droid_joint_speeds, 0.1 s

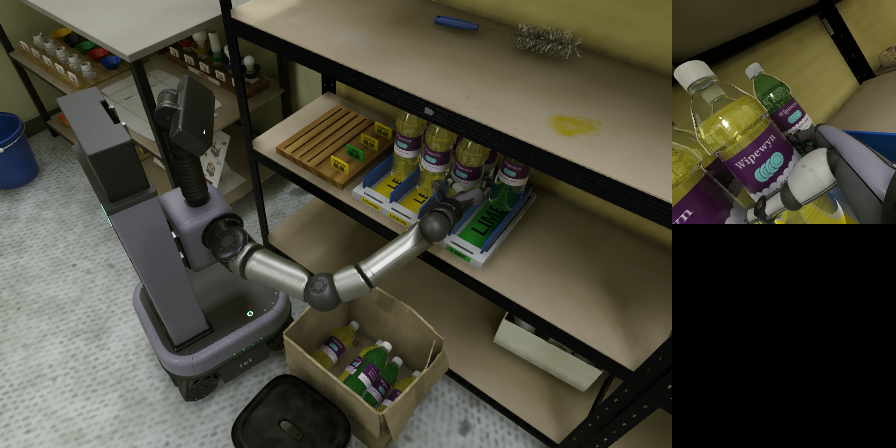R joints 110 74 91 68 132 29 -132, 625 -400 713, 63 78 -3, 78 -63 1, 81, tips 12 -11 103, 18 88 105, 3 90 106, -11 90 102. Torso joints 197. Base. Camera -167 -947 1521, 39 55 -74, 82 -58 0

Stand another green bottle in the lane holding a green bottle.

[0.39, 0.65, -0.11, 0.62, -0.78, 0.38, 0.53, 0.00, 0.000, 0.000, 0.000, 0.000, 0.000, 0.000, 0.000, 0.000, 0.000, 0.000, 0.000, 0.000, 0.000, 0.000, 0.000, 0.00]
